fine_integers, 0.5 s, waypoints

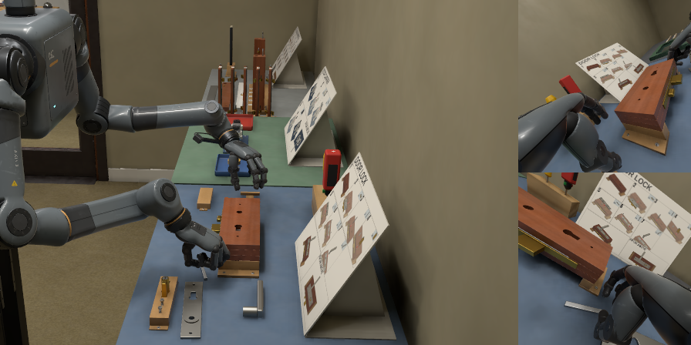R 461 -91 31, -1 9 -100, 100 -8 -2, 11, tips 17 27 108, 26 65 108, 6 43 75, -13 40 66. L 548 292 90, 17 -32 -93, -76 56 -33, 64, tips 17 -6 124, 27 -87 125, 6 -87 124, -13 -40 67. Base. Camera 586 -1481 826, 0 93 -37, 100 1 3
46123,-9060,3116,-22542,-20820,-758,1095,1750,2688,10757,2565,6531,10834,560,4335,7484,-1310,4009,6626,54835,29242,9007,-13448,27591,-5723,6415,1680,-629,12360,2720,-8676,12470,560,-8713,12428,-1310,-4028,6702,0,0,0

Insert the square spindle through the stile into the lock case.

46133,-9268,-236,-22449,-20918,-752,1128,1742,2719,10755,2564,6552,10827,560,4367,7540,-1329,3995,6618,54838,29252,9003,-13449,27591,-5725,6442,1689,-596,12359,2730,-8670,12462,560,-8752,12429,-1312,-4021,6704,3,0,-2
